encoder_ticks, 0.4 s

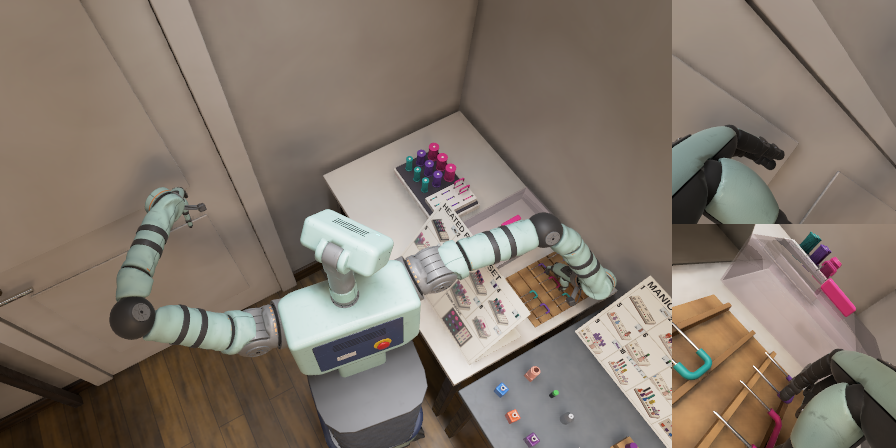R joints 7 99 -122 71 46 89 -2, 8 -675 37, 3 0 -100, 99 15 3, 34, tips 13 7 105, 13 71 105, 5 37 62. L joints 5 135 13 112 131 -58 50, 440 330 414, 0 0 -100, -100 0 0, 81, tips 13 10 103, 18 -89 104, 3 -90 105. Torso joints 275. Base. Camera -431 72 1617, 49 -9 -87, -32 -95 -8
2129,3177,662,2853,2568,3064,2020,34,13,7,105,13,71,105,5,37,62,2101,3586,2190,3320,3540,1386,2611,81,13,10,103,18,-89,104,3,-90,105,275,0,0,2048

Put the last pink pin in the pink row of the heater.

2119,3141,667,2814,2583,3064,2028,34,13,8,105,13,71,105,5,37,62,2101,3585,2190,3320,3540,1386,2611,81,13,10,103,18,-89,104,3,-90,105,275,0,0,2048
